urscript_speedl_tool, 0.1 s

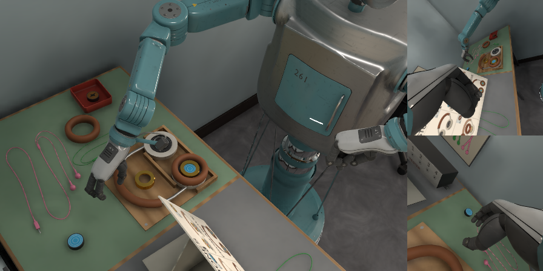R -141 866 557, 0 100 0, -67 0 -74, 43, tips 15 17 125, 21 75 126, 4 76 126. L 360 661 510, 0 100 0, 99 0 -14, 0, tips 21 -44 80, 18 -45 123, 6 -44 75. Base. Camera 969, 8 75 65, 99 -10 0

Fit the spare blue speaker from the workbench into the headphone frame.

speedl(in_tool([0.037, 0.024, -0.003, 0.03, 0.00, -0.05]), a=5) # right
rq_move(141) # right
set_thumb([0.000, 0.000, 0.000]) # right
set_index([0.000, 0.000, 0.000]) # right
set_middle([0.000, 0.000, 0.000]) # right
speedl(in_tool([0.000, 0.000, 0.000, 0.00, 0.00, 0.00]), a=5) # left
rq_move(255) # left
set_thumb([0.000, 0.000, 0.000]) # left
set_index([0.000, 0.000, 0.000]) # left
set_middle([0.000, 0.000, 0.000]) # left
set_base([0.000, 0.000, 0.00])
